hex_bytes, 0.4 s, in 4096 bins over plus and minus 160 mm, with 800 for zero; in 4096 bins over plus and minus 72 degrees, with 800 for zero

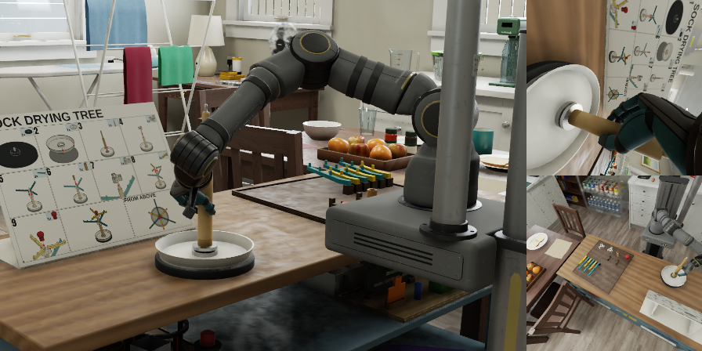R -104 386 1470, 48 66 57, -77 1 64, 22, tips 13 21 104, 18 55 106, 3 56 105. Base. Camera 495, 0 21 98, 100 -2 0

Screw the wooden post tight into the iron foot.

7F88207F8A5480BA14E93800800800800800800800800800800800800
